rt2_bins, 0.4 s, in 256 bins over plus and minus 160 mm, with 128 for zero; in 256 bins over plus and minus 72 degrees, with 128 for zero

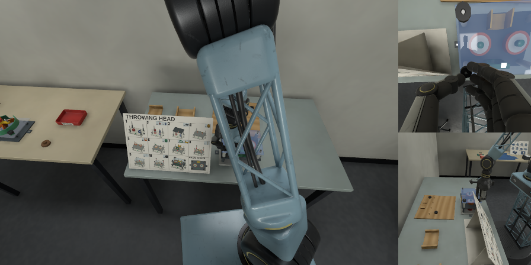R 485 13 974, 1 1 -100, -29 -96 -1, 9, tips 0 -10 170, 30 13 176, 0 22 178, -30 15 176. Base. Camera 15 194 1714, 61 -8 -79, -12 -99 0

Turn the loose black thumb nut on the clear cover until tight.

0 128 128 128 128 128 128 185 128 122 129 128 133 128 128 132 129 128 131 128 128 128 128
